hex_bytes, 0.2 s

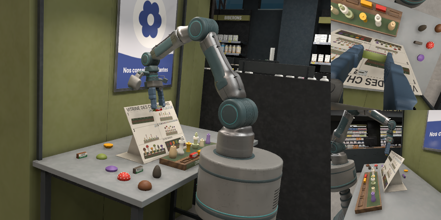R -35 300 1795, 15 97 -17, -61 -4 -79, 54. Base. Camera 569, 1 17 98, 100 -7 0

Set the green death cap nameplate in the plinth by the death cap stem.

9726B99658007FB82B80A800800800
